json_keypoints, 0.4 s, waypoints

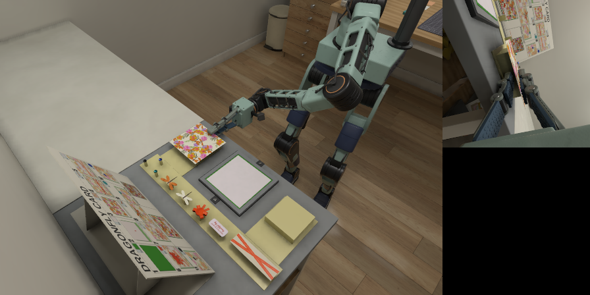R 586 -217 26, 99 -10 0, 0 0 100, 13. Base. Camera 1154 301 778, -52 -44 -74, -65 76 0
{"arm": {"points": [466.7, -204.1, 25.4, 586.1, -216.7, 9.4, 586.0, -216.7, 42.3]}, "base": [0.0, 0.0, 0.000]}

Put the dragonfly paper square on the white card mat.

{"arm": {"points": [465.5, -204.4, 25.7, 584.8, -217.1, 15.4, 584.8, -217.1, 36.5]}, "base": [-0.1, 0.0, 0.000]}
